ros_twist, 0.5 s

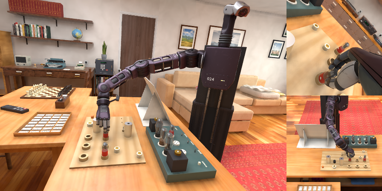R 537 -440 867, 0 0 -100, 72 69 0, 19, tips 13 22 105, 20 53 106, 6 54 105, -8 33 56, -18 33 50. Base. Camera 1074 27 1259, -85 -44 -28, -48 88 8

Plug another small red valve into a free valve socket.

twist: {linear: {x: 0.000, y: 0.000, z: 0.000}, angular: {x: 0.00, y: 0.00, z: 0.00}}
gripper: {position: 0.002}
thumb: {thumb_x: 0.004, thumb_y: 0.032, thumb_z: -0.012}
index: {index_x: -0.003, index_y: -0.013, index_z: -0.006}
middle: {middle_x: 0.000, middle_y: -0.012, middle_z: -0.006}
ring: {ring_x: 0.000, ring_y: 0.000, ring_z: -0.006}
little: {little_x: 0.002, little_y: 0.000, little_z: -0.004}
cmd_vel: {linear: {x: 0.000, y: 0.000}, angular: {z: 0.000}}
